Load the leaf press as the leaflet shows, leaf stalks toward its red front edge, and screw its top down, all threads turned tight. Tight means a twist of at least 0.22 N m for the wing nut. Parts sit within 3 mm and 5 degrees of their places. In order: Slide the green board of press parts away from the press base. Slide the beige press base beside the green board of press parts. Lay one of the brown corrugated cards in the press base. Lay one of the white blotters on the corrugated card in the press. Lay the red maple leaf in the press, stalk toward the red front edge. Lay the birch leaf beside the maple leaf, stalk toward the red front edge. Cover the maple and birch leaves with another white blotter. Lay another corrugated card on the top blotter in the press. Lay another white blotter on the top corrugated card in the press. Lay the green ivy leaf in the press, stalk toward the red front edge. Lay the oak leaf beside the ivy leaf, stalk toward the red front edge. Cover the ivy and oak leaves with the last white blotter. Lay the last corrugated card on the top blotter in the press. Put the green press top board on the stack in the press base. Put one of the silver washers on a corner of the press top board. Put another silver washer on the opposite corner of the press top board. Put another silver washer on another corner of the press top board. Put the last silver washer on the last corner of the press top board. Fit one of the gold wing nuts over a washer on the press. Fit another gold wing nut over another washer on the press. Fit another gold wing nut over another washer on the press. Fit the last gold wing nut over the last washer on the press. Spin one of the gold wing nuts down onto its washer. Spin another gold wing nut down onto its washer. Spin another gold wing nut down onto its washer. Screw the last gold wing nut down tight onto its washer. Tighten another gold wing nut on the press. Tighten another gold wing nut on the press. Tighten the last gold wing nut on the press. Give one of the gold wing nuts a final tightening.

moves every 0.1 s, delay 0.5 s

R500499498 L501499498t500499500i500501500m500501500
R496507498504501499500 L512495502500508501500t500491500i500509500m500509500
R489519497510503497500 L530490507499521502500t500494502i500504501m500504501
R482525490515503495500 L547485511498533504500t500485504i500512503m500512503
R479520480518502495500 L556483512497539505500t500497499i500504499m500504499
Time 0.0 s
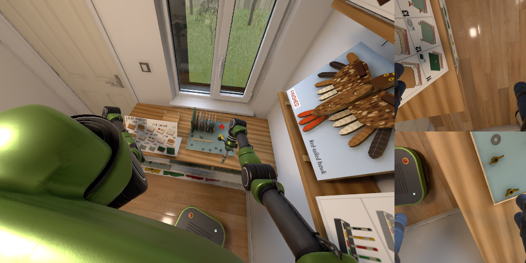C553 R550704357500600500547500588126t500425646i512574647m488574647e555623290 L365694375500600500453500412126t500575645i512426647m488426647e422636318 E527554

R483511478515501496500 L559481511496541505500t500500498i500502499m500502499
R490504483509500498500 L559480511496541505500t500503497i500500498m500500498
R496500492 L558480510497541505500t500498500i500501500m500501500
L558481511497540505500t500484503i500512502m500512502
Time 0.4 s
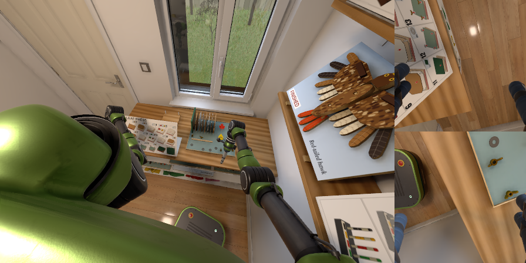C553 R547709357503600508549492587126t500425646i512574647m488574647e553629284 L373692377498600499438498422118t500567647i512432648m488432648e428640316 E527554

L558482511497540506500t500499500i500501500m500501500
L558481510497540506500t500493501i500505501m500505501
L558480509497541506500t500507498i500495499m500495499
L558479508498541506500i500496499m500496499
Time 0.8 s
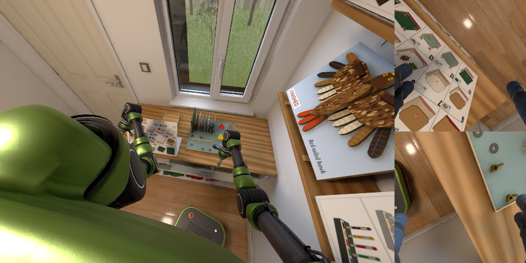C553 R542712353507598521549479585126t500425646i512574647m488574647e550640271 L394685382490599498407490465111t500565646i512437647m488437647e441646310 E527554

L558479507498541506500
L558480507498540507500
L546484506498532506500
L528490503499519503500
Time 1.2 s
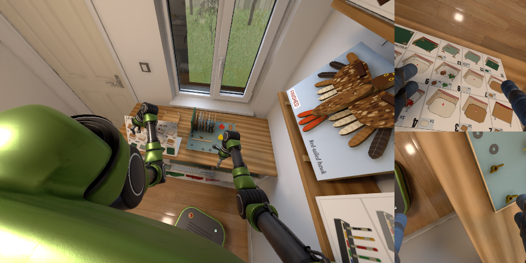C553 R542712352507598520549479585126t500425646i512574647m488574647e550640270 L411680385483599500402483505100t500559647i512441648m488441648e450650301 E527554

L511496500500508501500
hold
hold
hold
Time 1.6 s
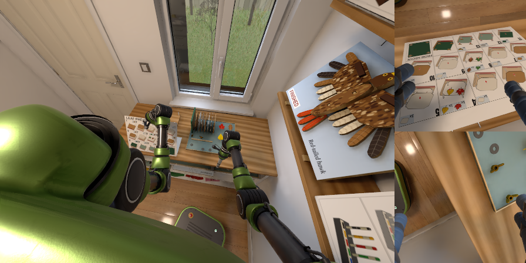C553 R542712352507598520549479585126t500425646i512574647m488574647e550640270 L430673388476597506416476548109t500564646i512437647m488437647e455652295 E527554

hold
hold
R501499498 L501498498
R501499497 L501498498
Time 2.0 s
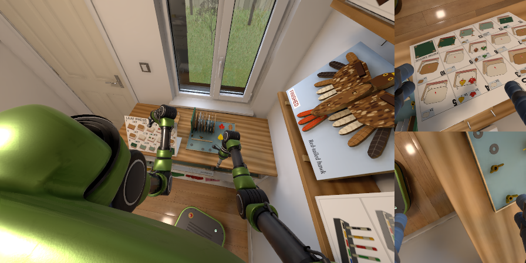C553 R542712352507598520549479585126t500425646i512574647m488574647e550640270 L432672388476597508420476554109t500564646i512437647m488437647e455653293 E527554

hold
R501499498
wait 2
B500501499
B501504492
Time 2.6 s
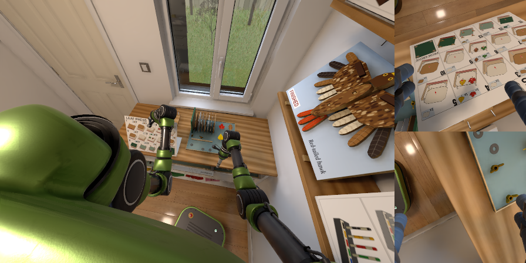C553 R542712352507598520549479585126t500425646i512574647m488574647e550641270 L432672388476597508420476554109t500564646i512437647m488437647e455653293 E527554

B502510479
R500499499 B503517465
B504524452
B505530441
B506534431
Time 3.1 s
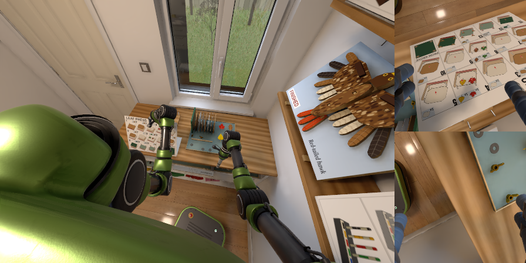C553 R542712352507598520549479585126t500425646i512574647m488574647e550641270 L432672388476597508420476554109t500564646i512437647m488437647e455653294 E527554

B507537425
B508538421
B508539420
B508538422
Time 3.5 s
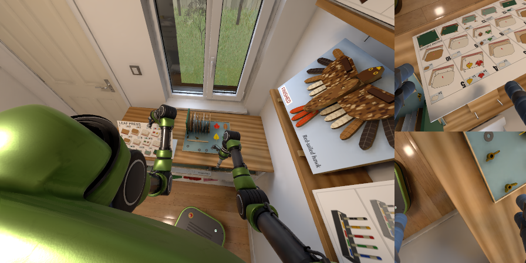C553 R542712353507598520549479585126t500425646i512574647m488574647e549641270 L432672389476597508420476554109t500564646i512437647m488437647e455653296 E527554

B507535428
B506531436
L501498497 B505526446
B504521458
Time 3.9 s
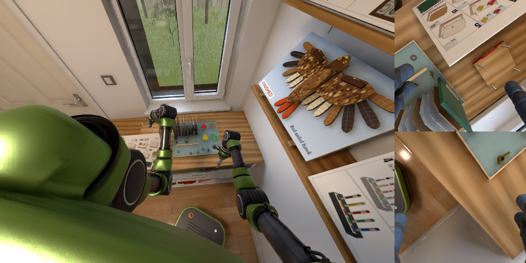C553 R543712352507598520549479585126t500425646i512574647m488574647e550641270 L433672389476597508419476554109t500564646i512437647m488437647e456653296 E527554

B502514472
B501507486
B505502492
B515502488
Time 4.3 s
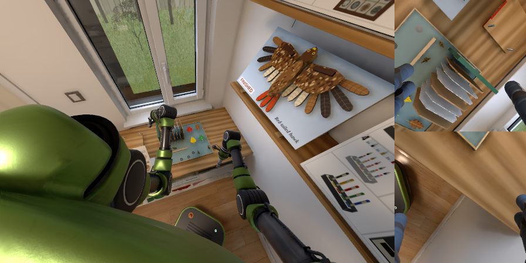C553 R543712352507598520549479585126t500425646i512574647m488574647e550641269 L433672388476597508419476554109t500564646i512437647m488437647e456653293 E527554

B527505478
B538508469
B545509463
B549509460
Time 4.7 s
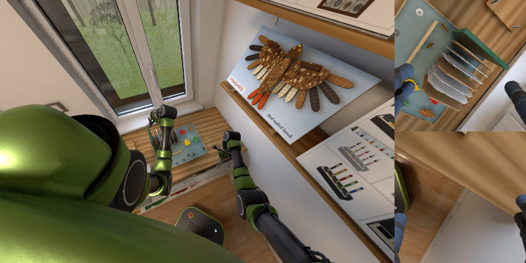C553 R543711352507598520549479585126t500425646i512574647m488574647e551641270 L433672388476597508419476554109t500564646i512437647m488437647e456653293 E527554

B547508461
B542507465
B533506472
B523504480
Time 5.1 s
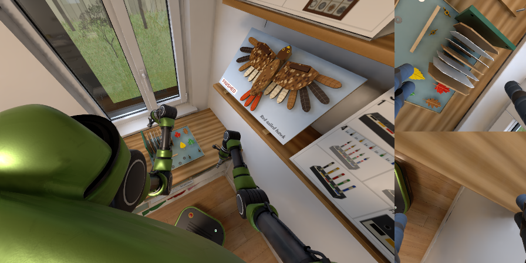C553 R543711353507598521549479585126t500425646i512574647m488574647e550640272 L433672389476597508420476554109t500564646i512437647m488437647e456653295 E527554

hold
hold
hold
hold
